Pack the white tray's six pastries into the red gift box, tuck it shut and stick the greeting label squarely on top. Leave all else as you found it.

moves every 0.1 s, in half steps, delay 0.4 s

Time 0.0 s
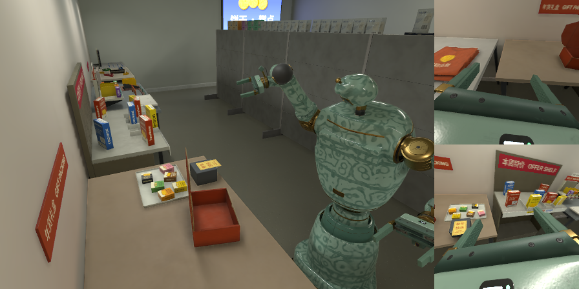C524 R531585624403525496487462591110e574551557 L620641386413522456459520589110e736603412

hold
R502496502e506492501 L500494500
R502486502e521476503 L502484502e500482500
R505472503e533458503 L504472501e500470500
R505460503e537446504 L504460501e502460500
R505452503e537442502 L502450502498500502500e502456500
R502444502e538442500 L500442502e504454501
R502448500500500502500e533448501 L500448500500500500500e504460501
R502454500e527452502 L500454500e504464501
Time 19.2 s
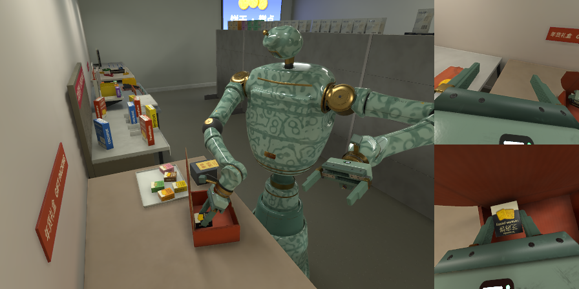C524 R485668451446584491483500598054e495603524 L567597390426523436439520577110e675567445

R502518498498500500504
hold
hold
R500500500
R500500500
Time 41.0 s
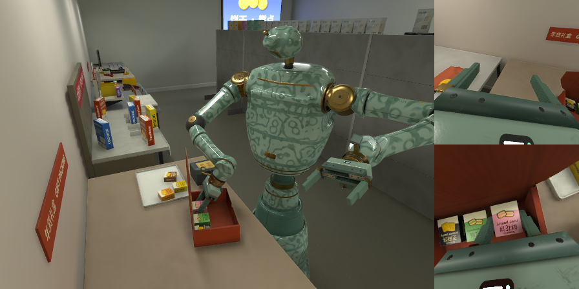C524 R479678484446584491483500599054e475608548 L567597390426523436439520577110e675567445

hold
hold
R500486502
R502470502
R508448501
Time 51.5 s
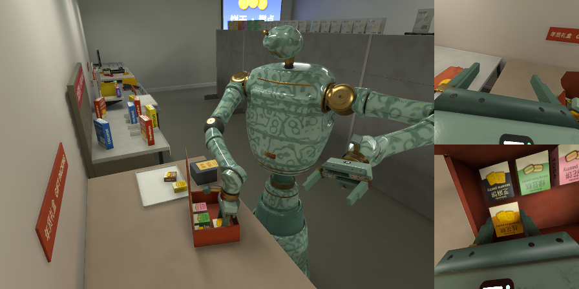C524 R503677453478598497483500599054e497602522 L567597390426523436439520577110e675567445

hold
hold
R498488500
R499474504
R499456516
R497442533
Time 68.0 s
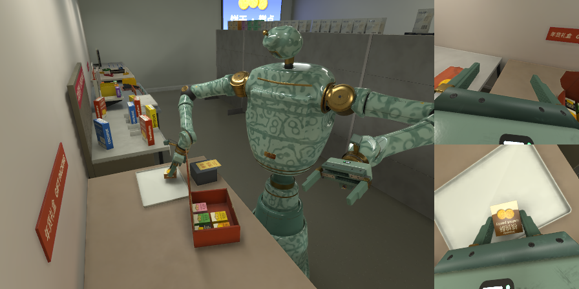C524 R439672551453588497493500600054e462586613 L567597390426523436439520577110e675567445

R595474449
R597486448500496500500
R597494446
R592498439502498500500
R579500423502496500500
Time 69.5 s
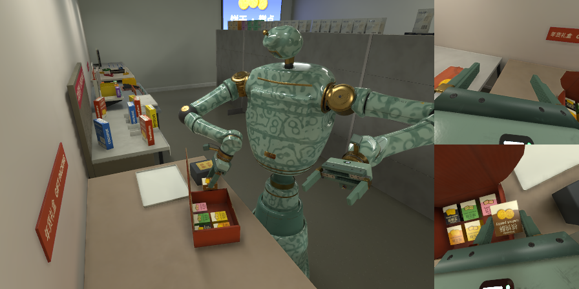C524 R492657497453588493485500599054e466597554 L567597390426523436439520577110e675567445

hold
hold
hold
hold
R500512502
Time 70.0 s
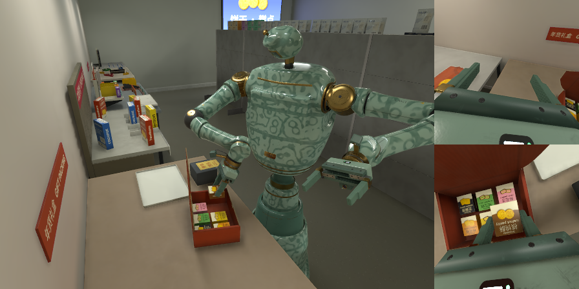C524 R498658485453588492483500599054e474599541 L567597390426523436439520577110e675567445

R500528500
R500548500
R500560502
R501560504
R501552506
R499542504
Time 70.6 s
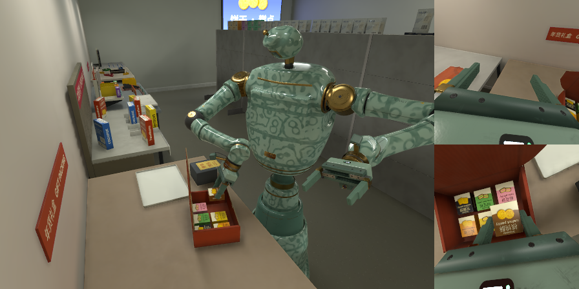C524 R497662485453588492483500599054e475601541 L567597390426523436439520577110e675567445

R499534504
R500526502
R502520502500498500505
hold
hold
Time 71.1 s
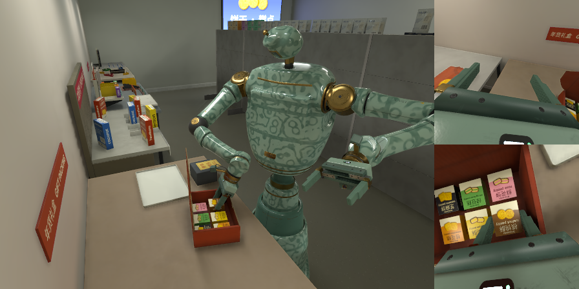C524 R497676486453588492484500599054e478608543 L567597390426523436439520577110e675567445

hold
hold
R500488500
R500474500
R500452500
R500432502
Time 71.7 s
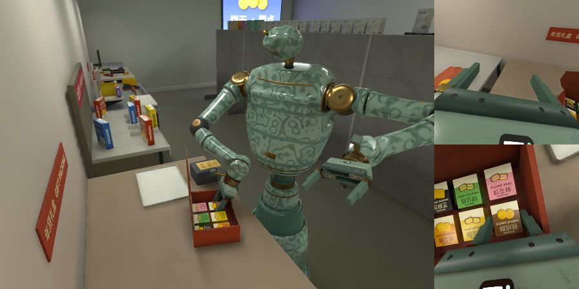C524 R498680486453588492483500599059e479610544 L567597390426523436439520577110e675567445

R498420502
R500424502
R500444500502502500500
R500464500
hold
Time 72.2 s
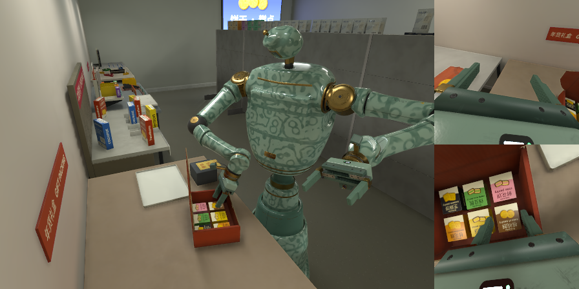C524 R498670486454588492483500598059e477606543 L567597390426523436439520577110e675567445

R500494502500500500500
hold
hold
hold
B500504494
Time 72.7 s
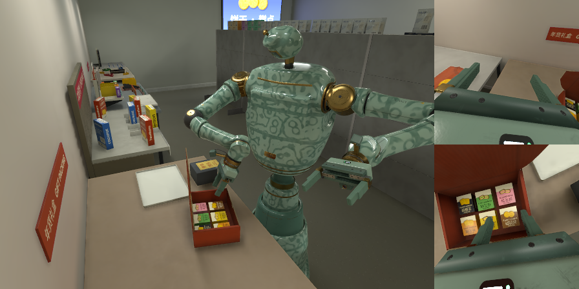C524 R498658486454588492483500599059e473599542 L567597390426523436439520577110e675567445

R500500500 B500511483
B500520470
B499528459
B500535448
B500540440
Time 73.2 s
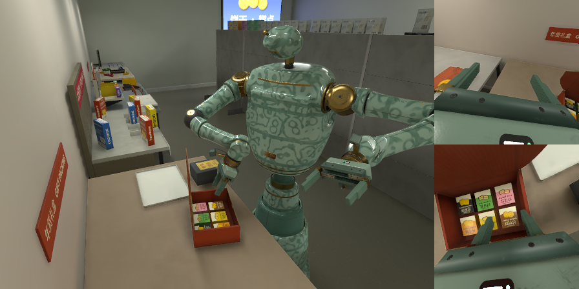C524 R497658487454588493484500599059e474599542 L566597390426523437440520578110e675567444

B501544432
B501547428
B501550425
B501550425
B501548427
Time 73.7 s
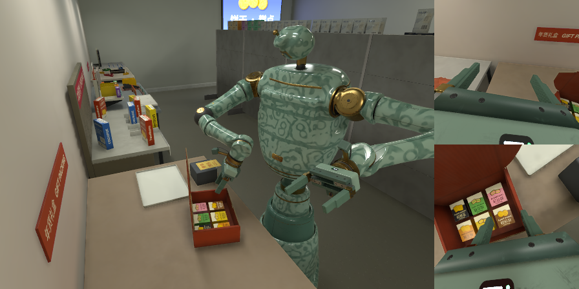C524 R500658491453588501502500600059e484599549 L550597384416523451455520587110e668567420

B501546431
B501542436
B500536444
B500530454
B500523466
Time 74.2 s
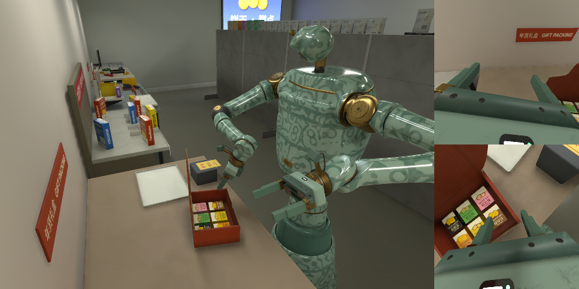C524 R504658497455588513528500596059e505599557 L524597380406523475480520596110e647567385

B500515478
B500507490
hold
hold
hold
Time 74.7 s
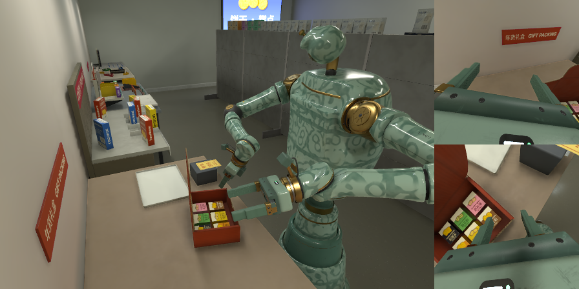C524 R507658500458588521544500590059e520599560 L507597381403523492496520598110e627567363

hold
R494492501500494502500
R486484504500488502500
R475472506499476504500
R466464505499468506500
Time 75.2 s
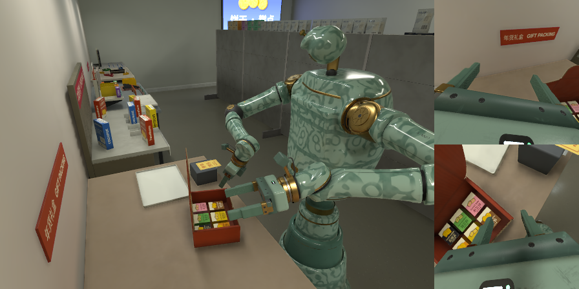C524 R507658501458588521545500589059e521599560 L506597382403523493497520598110e625567361

R460460506499464506500
R460458506499462506500 L500500502
R460458506497462507500 L498504510499502496500
R460458506497462507500 L491512522501504492500
R460458506499462506500 L482526543500510486500
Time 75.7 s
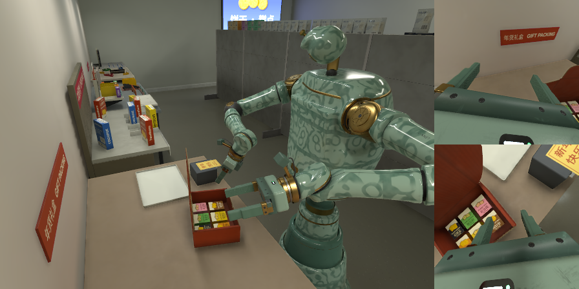C524 R501651502452587513528501596059e520597565 L506597382403523493497520598110e625567361

R462458506499462508500 L476538565501516478500
R463458508499462508500 L472544579502520473500
R463458508499460506500 L469548586502522471500
R463458508499462506500 L469548588501522469500
R462458506497462507500 L471548588499522470500
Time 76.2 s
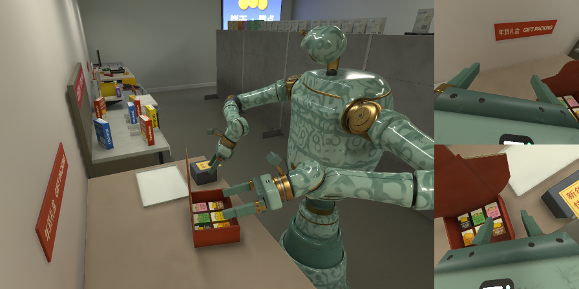C524 R491641503447584494494503600059e521592577 L503601388405530497504520598110e623572361

R462460504497462509500 L473548587499522470500
R460464504497462509505 L471548584501520469493
R458472501499462506500 L465544576501520469500
R455480495499462506512 L459538563502520471472
R452488491499462506500 L449526538502520471500
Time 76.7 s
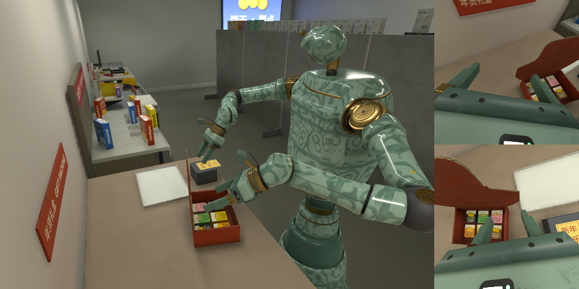C524 R481630505447581474460503592059e523586589 L495614410417553515527515595110e605588364

R452492489499464508514 L442514515502518473493
R464496491499472506500 L452504503501514482500
R477498496499482504500 L471500498500508490500
L490498498
hold
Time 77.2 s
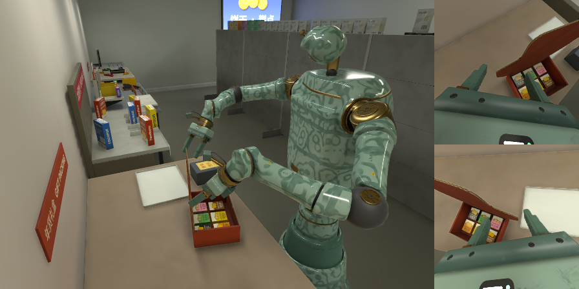C524 R469625504455578456431502573073e525583593 L484623426438573530546504588073e582594374

R502498500500500502500
L502500500500500500500
R500500500
hold
hold
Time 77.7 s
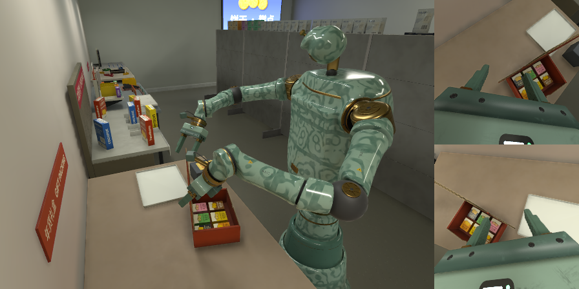C524 R465624503458576451424500565073e524584592 L478624426445577533551500586073e573592378

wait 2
R504508497 L498508502
R505522493500500498495 L499520506500500500495
R506540489 L496538513
R508550487500502498489 L495548517500500498490
R510550488 L497550517
R511542492500502500481 L500538512500500500481
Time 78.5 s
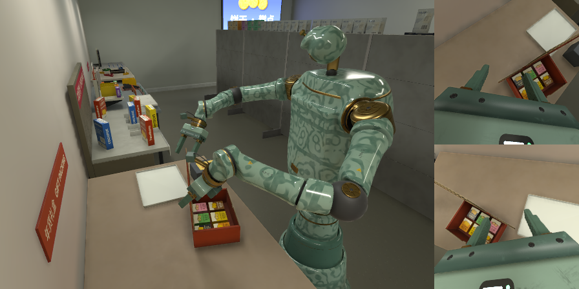C524 R465626502458576451424500565073e524584592 L478625426445577533551500586070e573592378

R512524498500500502500 L509524507
R517512503500500502487 L514510500500500502490
R519504507500500502500 L520506497500500502490
R520504509500500502490 L522504499500500502490
R521502507500500502500 L523500503499498504490
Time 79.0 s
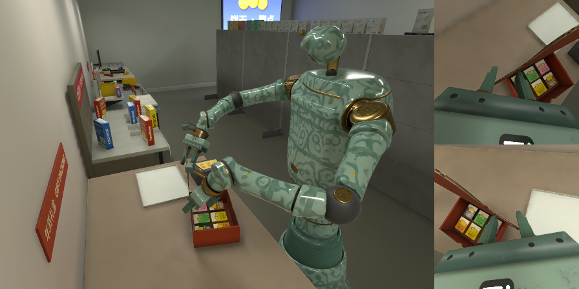C524 R467637500458577451425501566040e525590589 L477636429445577533551500586040e572598382

R523502503501502504490 L523498506499498504490
R524500498499502504500 L522498511
R523500494499500504497 L520500513500500502500
R519500493 L514500512501500504490
R515500492 L512500512501500504490
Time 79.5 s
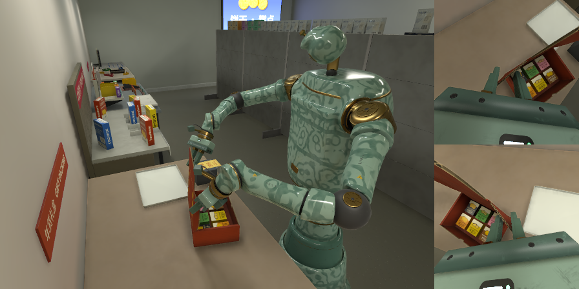C524 R473638500457576451424499565011e527591592 L482637430443576533551501586030e577599379

L505500505500500502495
hold
hold
hold
R504500499500504502500 L504500501500494502500
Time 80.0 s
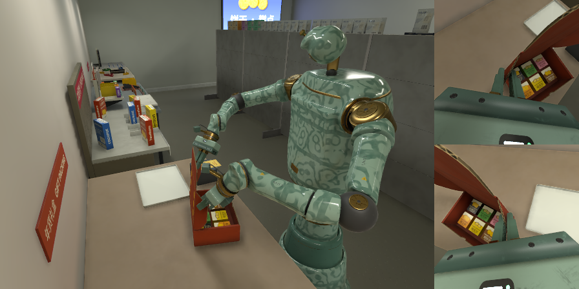C524 R477638499455574451424498565005e528593594 L486637433442574533552503586007e580599377

R510502498499512506500 L507502505499488506500
R518504497498522510500 L513504508500480510500
R522506497494528513500 L518504511500472514500
R523508494492532515500 L520506513503466518500
R525508494493534517500 L521506515503466520500
R525508492491534518500 L518506513503466520500
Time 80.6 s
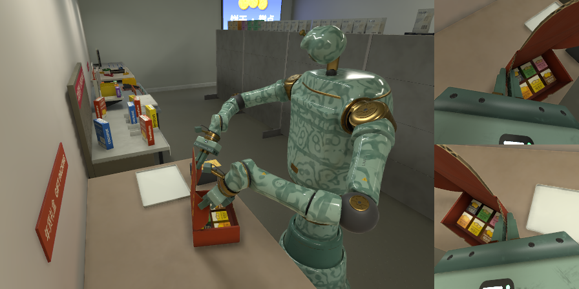C524 R478638499452574452427496568005e528594593 L487637433439573531548504587006e581600377

R523510490488534516500 L518508513505466519500
R523512492488534516500 L518510513507466519500
R519508493490528514500 L514508512506472515500
R512504496 L509504507504484510500
L503502504
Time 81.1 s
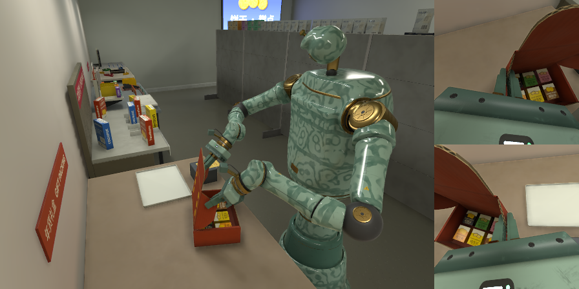C524 R483640498431563464449492586005e532605589 L492639436423563512522508597006e587610380

hold
R500500500 L500500500
hold
R502500500500502502500 L502498502500498502500
R504502499498506502500 L503500504500496502500
